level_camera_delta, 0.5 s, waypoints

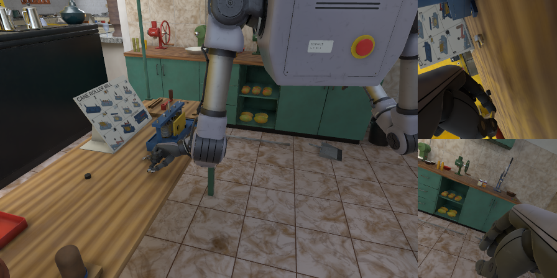R 603 325 1098, -14 92 38, 42 -29 86, 14, tips 15 32 124, 22 61 125, 5 61 125, -11 40 66, -27 38 60. L -223 595 833, -62 41 -67, 71 -6 -70, 0, tips 14 -36 124, 21 -57 126, 5 -45 63, -12 -42 56, -28 -40 51. Base. Camera 645, 0 48 88, 100 -1 0

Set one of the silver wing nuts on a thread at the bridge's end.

R500500501500500499500t500500500i500500500r500500500l500500499 L496492484460510484500t505483494i499517493m500500500r500500500l500500500 B500500500
